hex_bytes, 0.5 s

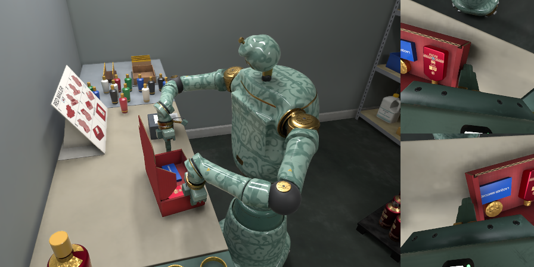R -138 811 1064, 6 98 -18, 36 -19 -91, 0. L -20 823 770, -8 98 20, 35 21 -91, 0. Base. Camera 875, 0 56 83, 100 -1 0

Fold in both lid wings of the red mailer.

788B53673A0E7F37FAFFF7FB80B7FC800800800FFA800800800
